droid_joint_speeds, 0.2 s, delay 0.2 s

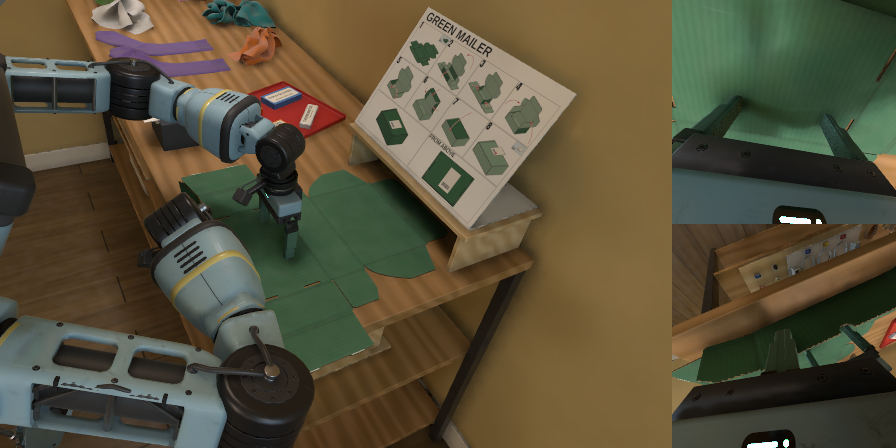R joints 106 36 -92 129 50 -76 100, 447 -63 61, 42 25 -87, 1 96 27, 0. L joints 106 10 -87 65 78 -86 55, 592 44 15, 1 0 -100, 1 100 0, 110. Torso joints 388. Base. Camera 225 -678 747, 44 62 -65, 86 -49 12

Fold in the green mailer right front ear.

[-0.05, 0.48, -0.20, 0.16, -0.20, 0.09, -0.26, 1.00, 0.00, 0.00, 0.00, 0.00, 0.00, 0.00, 0.00, 0.00, 0.001, 0.000, 0.000, 0.00]
